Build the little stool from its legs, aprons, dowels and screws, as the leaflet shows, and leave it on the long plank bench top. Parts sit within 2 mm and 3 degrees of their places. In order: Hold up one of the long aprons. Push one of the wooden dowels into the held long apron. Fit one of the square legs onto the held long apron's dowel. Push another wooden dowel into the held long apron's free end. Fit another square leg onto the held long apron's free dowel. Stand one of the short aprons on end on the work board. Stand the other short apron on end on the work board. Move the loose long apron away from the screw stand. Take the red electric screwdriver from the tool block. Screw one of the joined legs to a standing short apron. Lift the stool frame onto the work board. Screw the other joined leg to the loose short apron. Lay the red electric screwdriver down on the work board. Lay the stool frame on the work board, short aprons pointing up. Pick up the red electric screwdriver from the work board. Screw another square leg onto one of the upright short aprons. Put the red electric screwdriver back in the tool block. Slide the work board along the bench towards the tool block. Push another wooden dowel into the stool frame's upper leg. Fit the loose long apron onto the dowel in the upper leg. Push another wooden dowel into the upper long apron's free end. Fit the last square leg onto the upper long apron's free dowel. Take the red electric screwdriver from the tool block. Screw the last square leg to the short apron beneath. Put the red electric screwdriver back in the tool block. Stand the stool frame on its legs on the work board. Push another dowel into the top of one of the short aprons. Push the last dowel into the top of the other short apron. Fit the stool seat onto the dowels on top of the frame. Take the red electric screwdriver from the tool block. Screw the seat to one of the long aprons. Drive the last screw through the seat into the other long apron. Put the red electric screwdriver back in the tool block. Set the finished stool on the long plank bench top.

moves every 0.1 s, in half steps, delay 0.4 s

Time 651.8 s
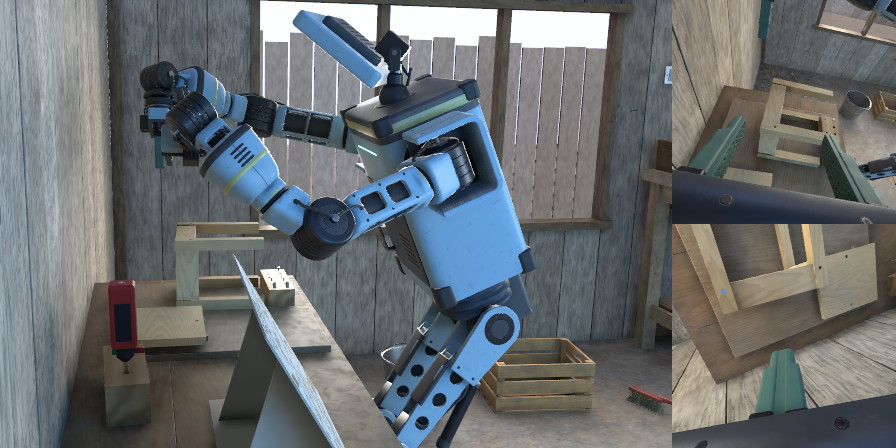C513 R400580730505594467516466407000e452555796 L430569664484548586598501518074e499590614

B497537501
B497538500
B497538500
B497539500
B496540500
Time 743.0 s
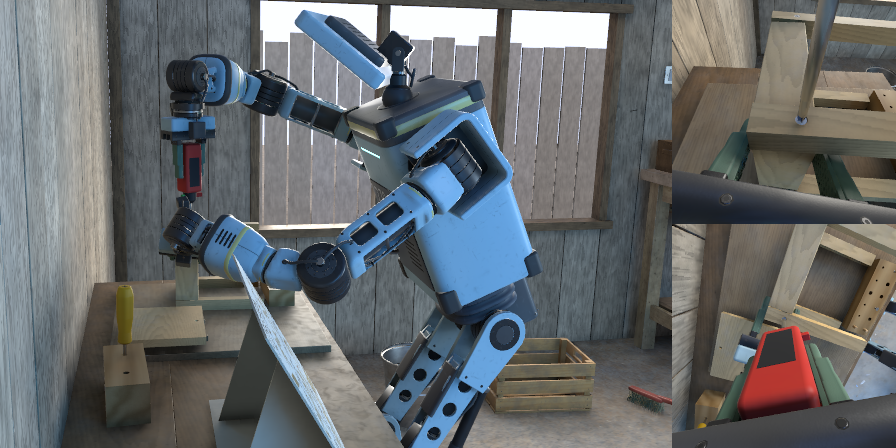C513 R422579700500600499574500567042e459537767 L420630704485549586599513509053e499616632

L500502500
hold
L502500498
L504492481
L507482465
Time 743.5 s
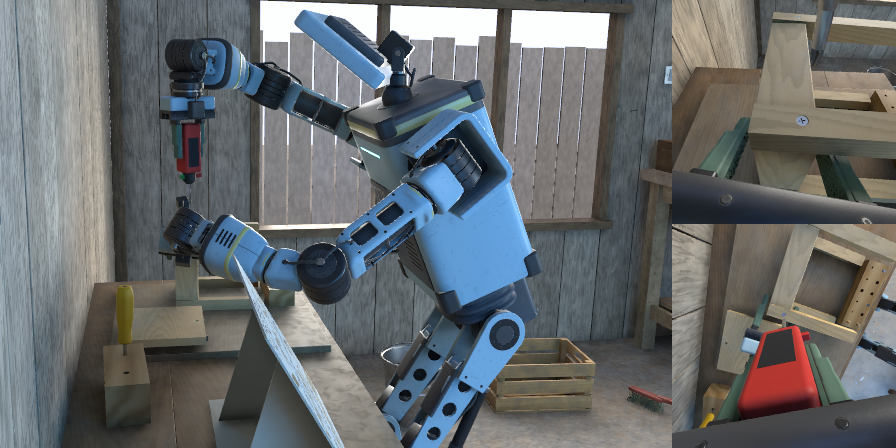C513 R422569700500600500574500567042e461533764 L420629704484549586599514510070e500616632

L510474454
L512474450
L510474452
L509478459e508486471
L505486475
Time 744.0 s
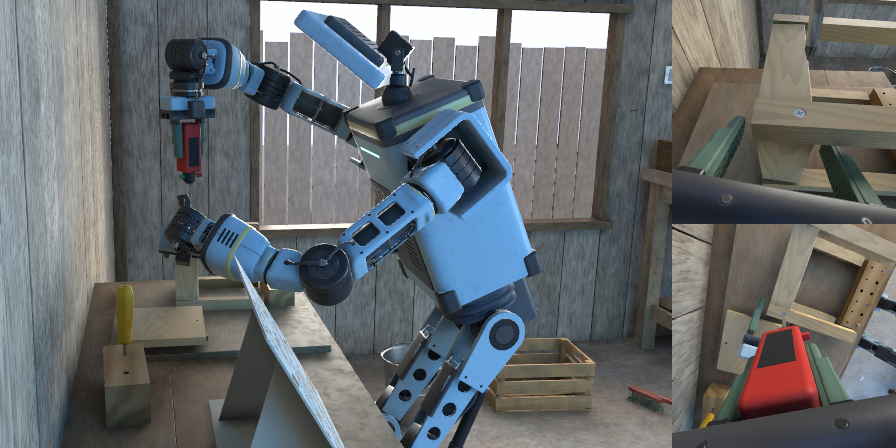C513 R422569700500600500574500567042e461533764 L421627700484549586598515510074e501616629

hold
hold
L500502502
hold
hold
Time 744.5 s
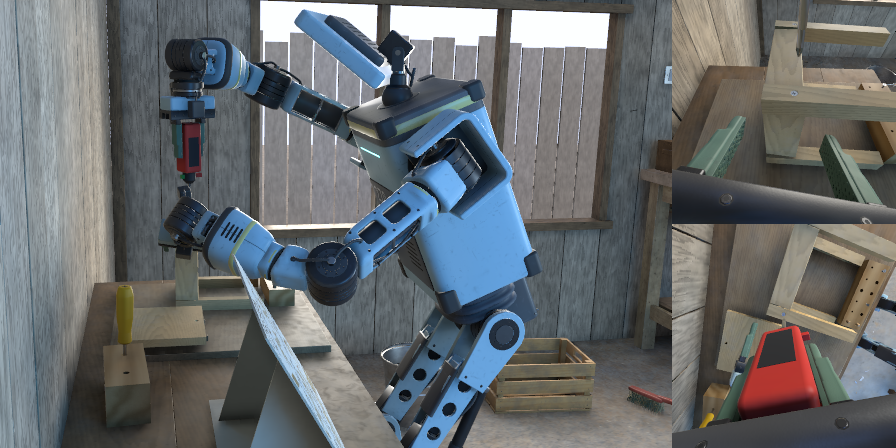C513 R422569700500600500574500567042e461533764 L423621689483549586598515510074e503613621

hold
R535492507 L508472499
R573486517 L516440496
R606478526 L526416495
R619478529500500500500e509468565 L535410493
R610480526e513468553 L551408487
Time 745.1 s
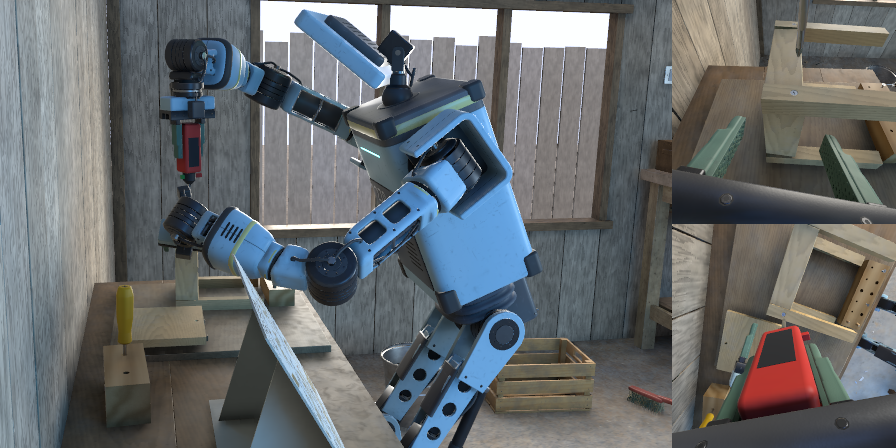C513 R423569700500600500575500567042e461533764 L423621689484549586598515510074e503613621

R587484519e511478535 L570414481
R550490510e506488517 L588420476
Re503496506 L602428474500502500500
L605432474
L603434474
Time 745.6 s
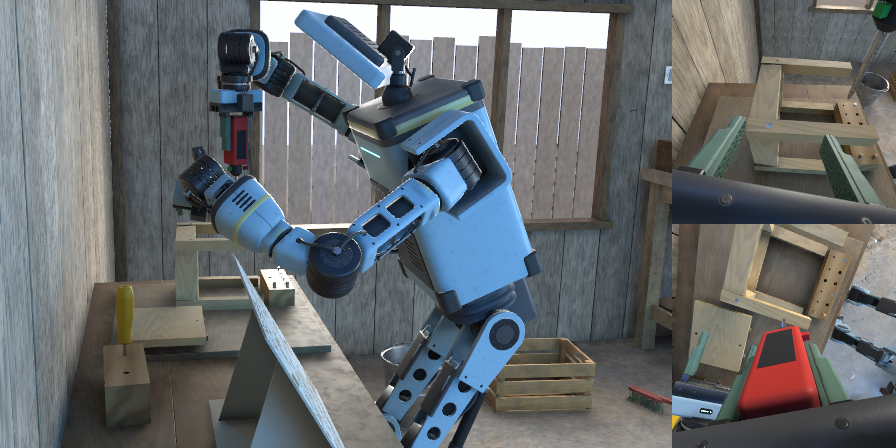C513 R452564707499600500574501567042e462525782 L435595686483549586598515511074e505606612

L592442478
L574456482
L541476491
hold
hold
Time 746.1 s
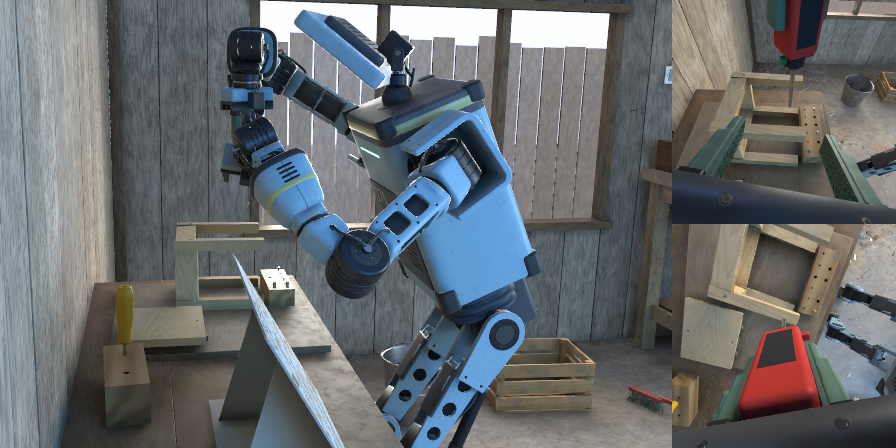C513 R454564707500600500574500567042e463525782 L461577680483549586598515511074e516601599

hold
L500500500500500500500
B500502500
B500504500
B499507500
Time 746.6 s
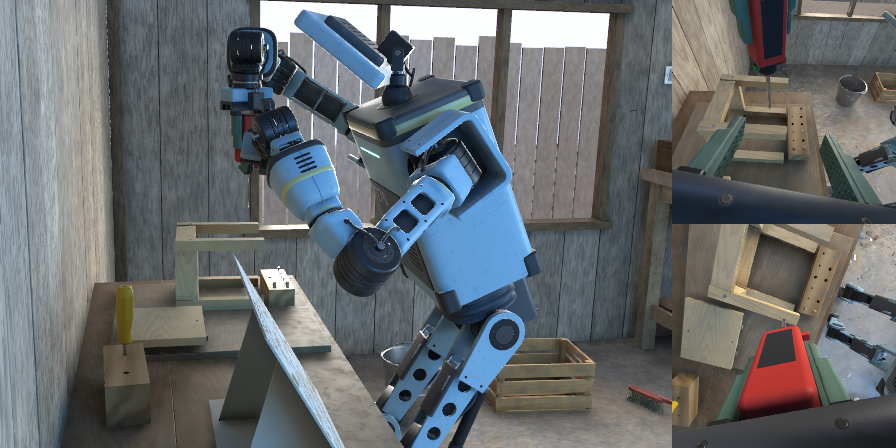C513 R454564707500600500574500567042e463525782 L466574678484549586598515510074e519600597

B499510500
B499513500
L502500498 B499515500
B498517500
B498520500
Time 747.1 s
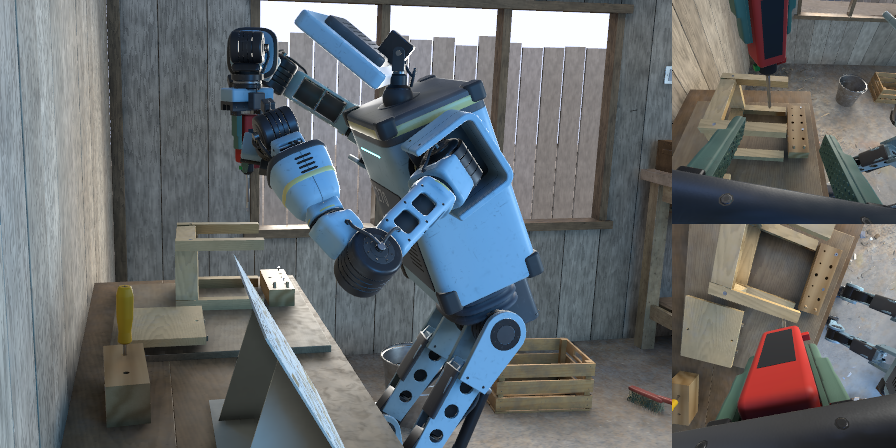C513 R454564705500600500574500567042e463525781 L467574677484549586598515510074e519600595

B498523500
B497526500
B497528500
B497529500
B497531500
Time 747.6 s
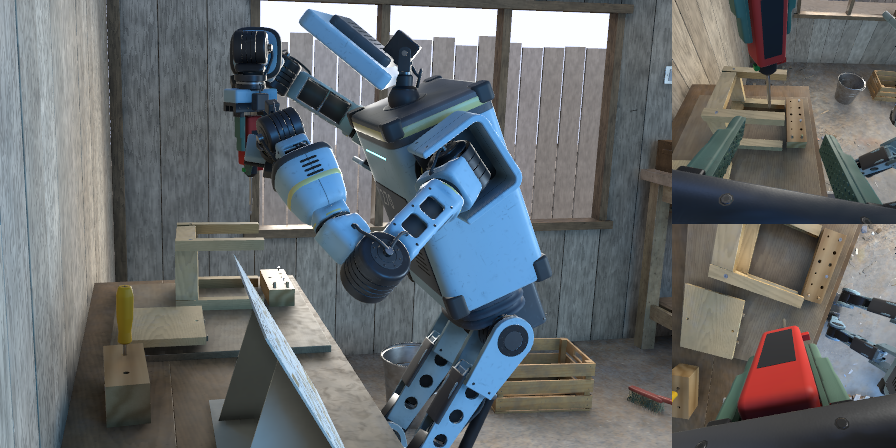C513 R457564697500600500574500567042e466525773 L470574668484549586598515510074e522600587

B497533500
B497535501
R502498498 B497536501
B496537500
B496538500
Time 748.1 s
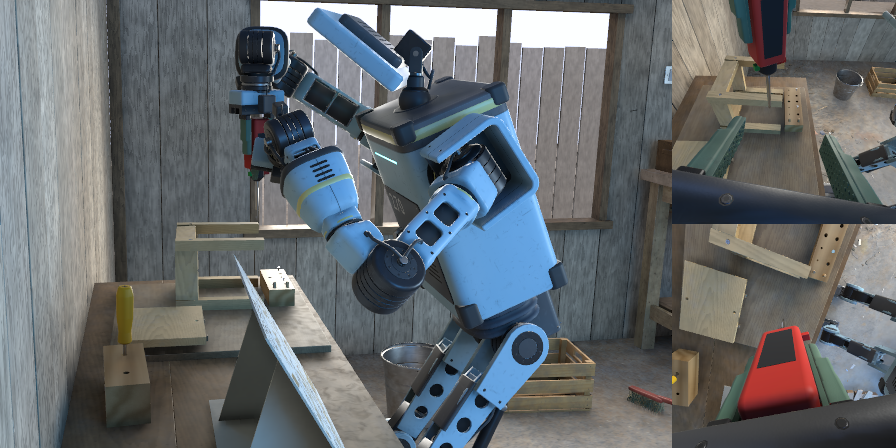C513 R462564682500600500574500567042e470525758 L474574653484549586598515510074e526600573

B496539500
B496540500
B496540500
B496540500
B496540500
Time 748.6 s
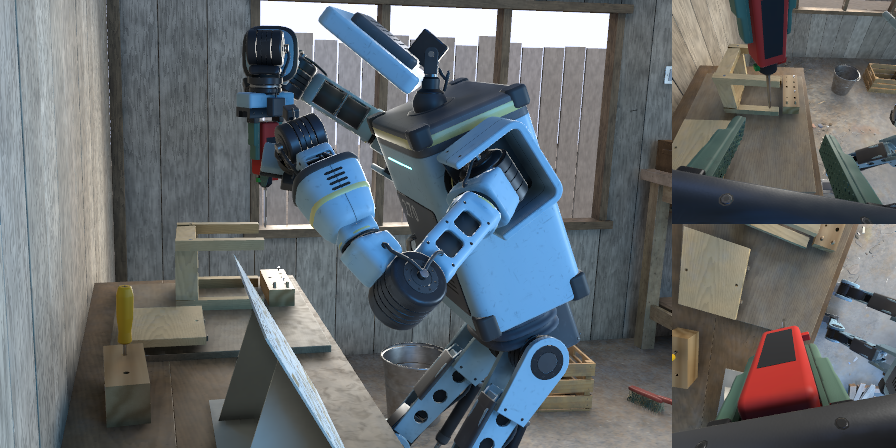C513 R468564662500600500574500567042e476525739 L481574633484549586598515510074e533600554

B497540500
B497540500
B496539500
B496538501
B496537501
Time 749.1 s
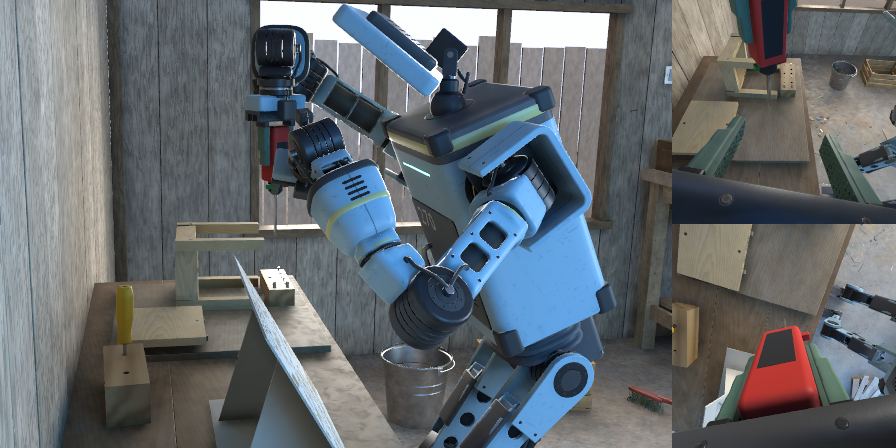C513 R476564639500600500574500567042e484525715 L488574611484549586598515510074e540600529

B497536500
B497535500
B497533500
B497531500
B497529500
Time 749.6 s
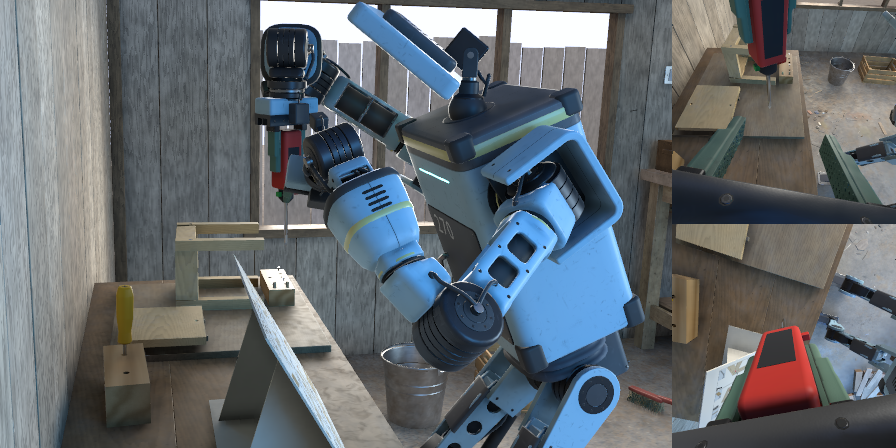C513 R481564622500600500574500567042e489525699 L494574593484549586598515510074e546600513

B497527500
B497525500
B498523500
B498520500
B499518500
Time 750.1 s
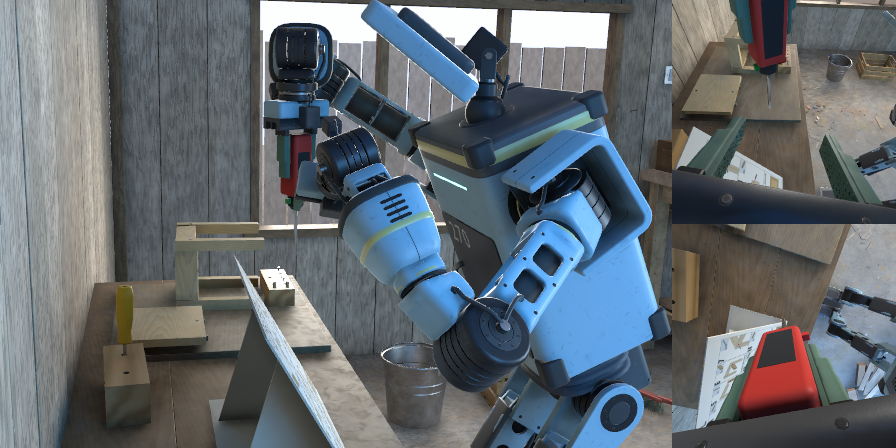C513 R487564605500600500574500567042e495525682 L499574576484549586598515510074e551600496

B499515500
B499512500
B499509500
B499507500
B499504500
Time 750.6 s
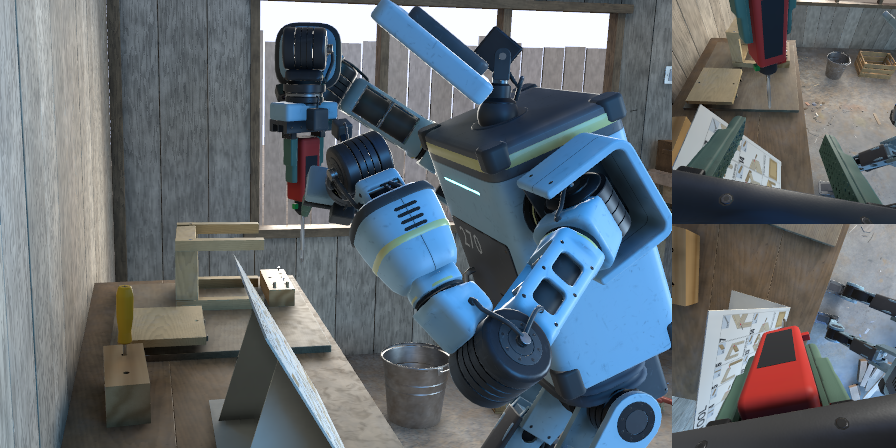C513 R490564595500600500574500567042e498525671 L502574566484549586598515510074e555600485

B500502503
B500500511
B500500525
B500500540
B500500554
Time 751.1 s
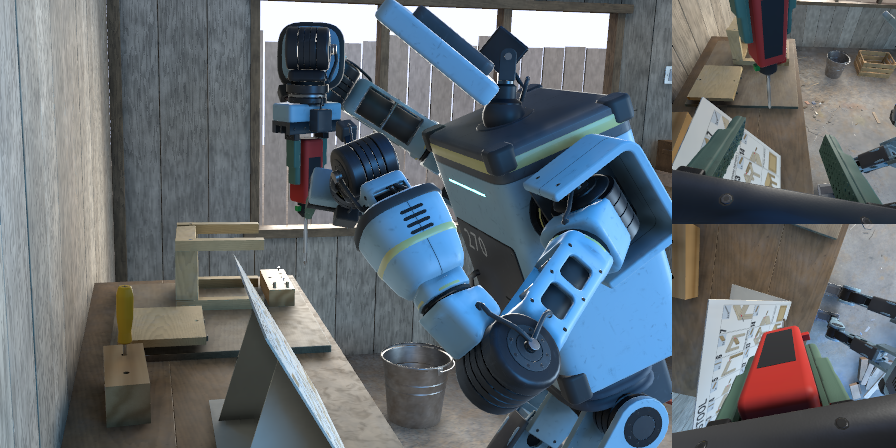C513 R491564591500600500574500567042e500525666 L504574562483549586598515510074e556600481

B500500564
B500500570
B500500572
B500500572
B500500570
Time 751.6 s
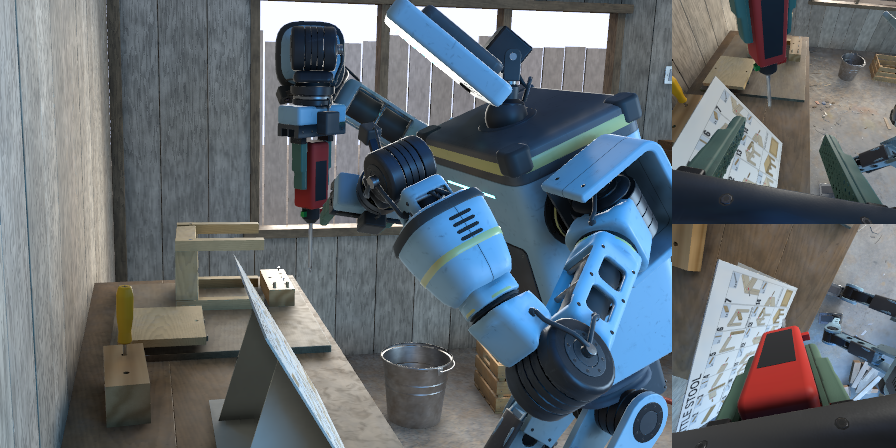C513 R495564576500600500564500577042e494525655 L511574550472549583596515524074e571600477

B500500563
B500500552
B500500539
B500500525
B500500511
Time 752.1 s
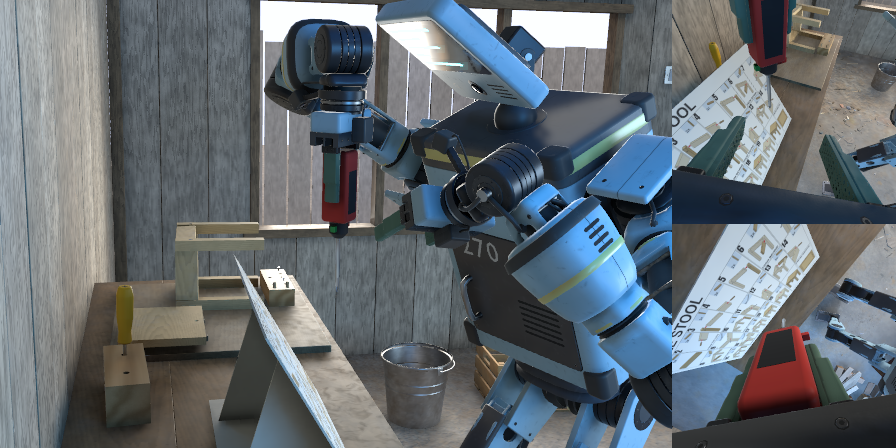C513 R507564550500600500542500591042e486525626 L530574529451549572586515548074e607600474

hold
hold
hold
hold
R479476507500506500500
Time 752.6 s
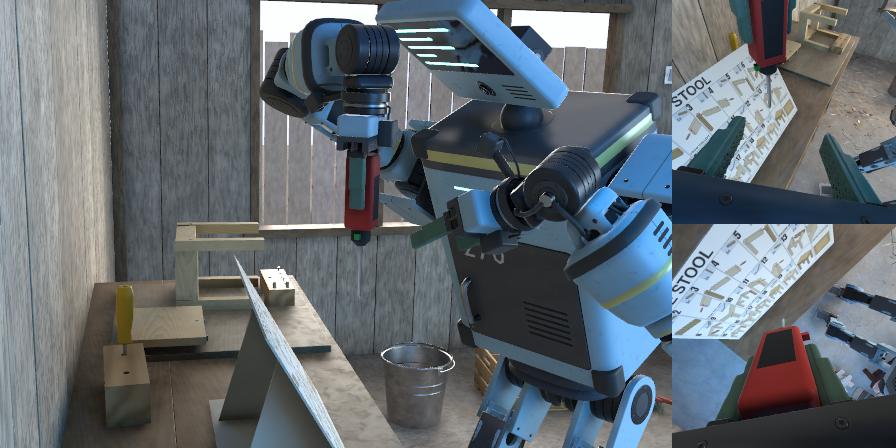C513 R514564541500600500532500595042e484525611 L538574522444549567581515557074e624600476

R455452514500512500500
R432430521500518500500
R415424525500522500500
R399432530500524500500
R390452535500526502500
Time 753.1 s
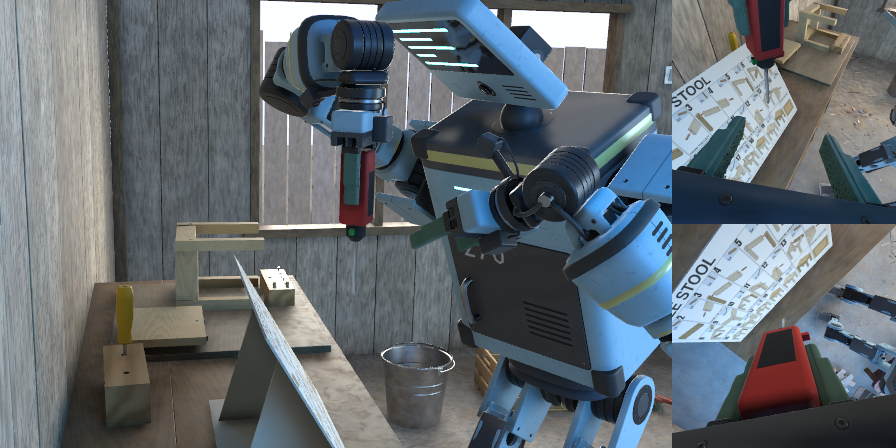C513 R510561542500600500535500594042e484525612 L538574522444549567581515557074e624600476

R380472538500526502500e488498532
R376486539500524500500e494490531
R376494539500524500500e493496521
R376496537500524502500e493504509
R378506536500524502500
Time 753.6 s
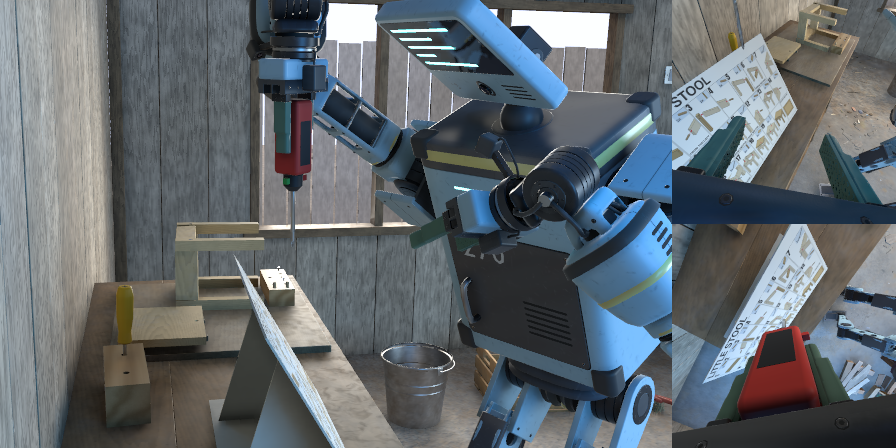C513 R485545550500600500554500584042e482521620 L538574522444549567581515557074e624600476

R380516536500526502500
R387538533500526502500
R399566530502528502500
R421594525502528502500
R442612518500526502500
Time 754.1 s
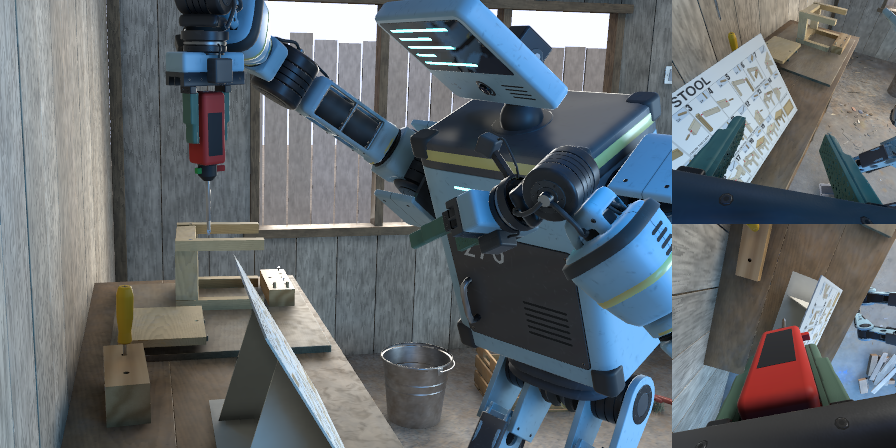C513 R452544561501600499572500570042e480522625 L538574522444549567581515557074e624600476

R455620514500524500500
R459620513500524500500
R461620511500524500500e479552521
R463618511500522500500e484548514
R467602510498520500500
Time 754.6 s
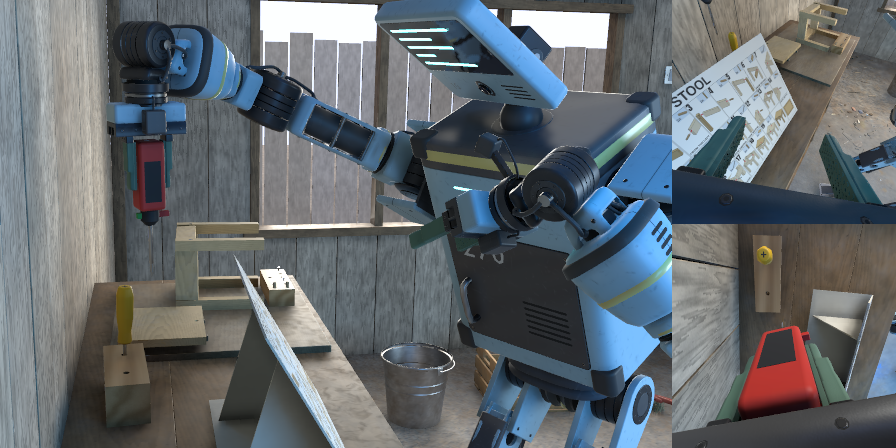C513 R429567567500600500587500550042e473533626 L538574522444549567581515557074e624600476

R475584509500516500500
R485544506500510502500
hold
hold
hold
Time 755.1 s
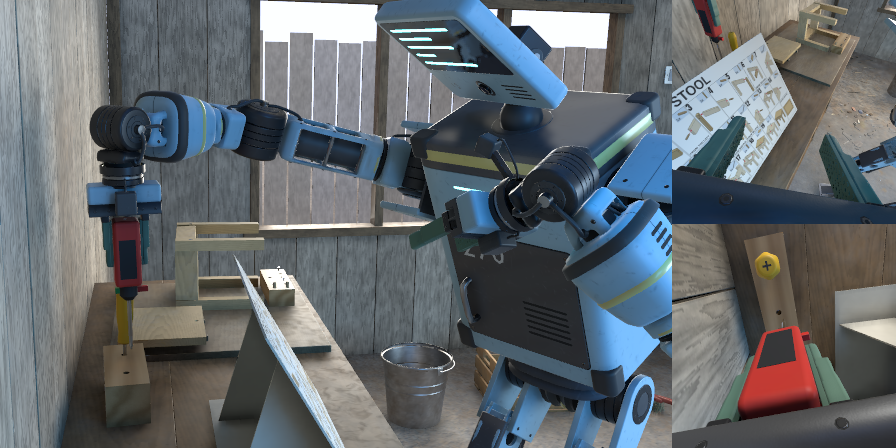C513 R419598570501600500595500531042e467547631 L538574522444549567581515557074e624600476

R500516498500498500500
R500530498
R500532500500498498500
R500522500
R500520500
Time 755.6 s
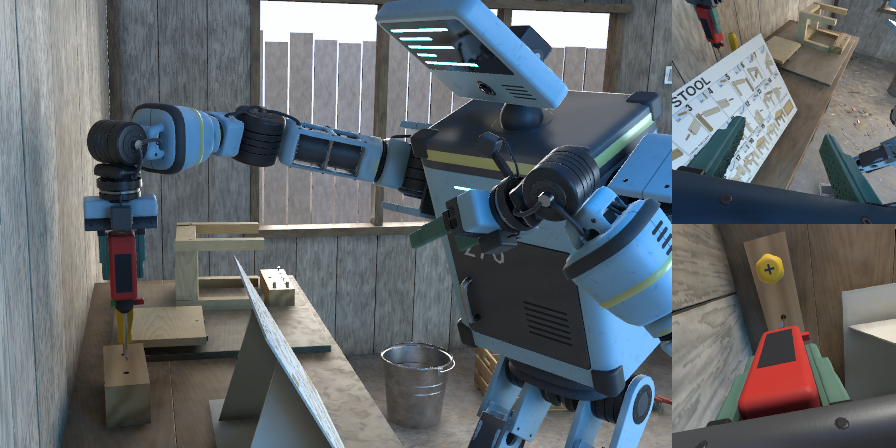C513 R418602571500600500596500528042e467550631 L538574522444549567581515557074e624600476

R500516500
R500510502
hold
hold
R502496500
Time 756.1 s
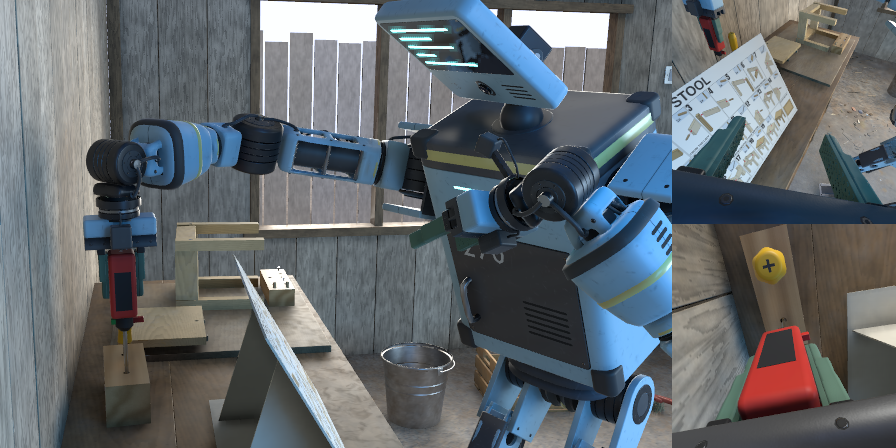C513 R418609571500600500596500529042e466554631 L538574522444549567581515557074e624600476

R502500500
R502522500
R500544500
R500556500
R500550500
R502530500
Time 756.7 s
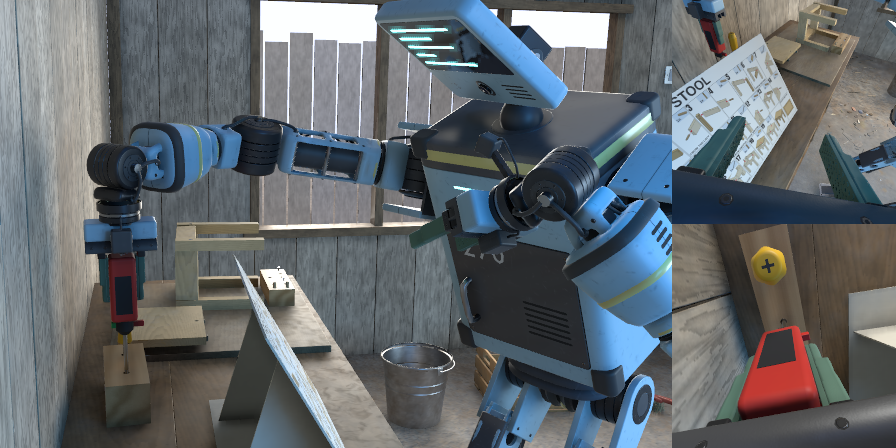C513 R418611571500600500596500529042e466554631 L538574522444549567581515557074e624600476

hold
hold
hold
R500502502500500498533
hold
